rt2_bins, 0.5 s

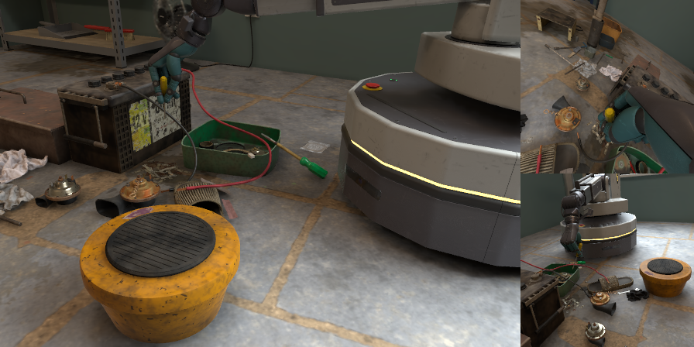R 666 -265 235, 2 23 -97, 79 -60 -13, 0, tips 18 50 120, 27 60 122, 3 32 113, -8 29 64, -17 31 57. Camera 793 685 517, -31 -84 -45, -94 34 3

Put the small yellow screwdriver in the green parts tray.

0 61 70 125 82 140 120 255 128 128 128 128 128 128 128 128 128 128 128 128 128 128 128
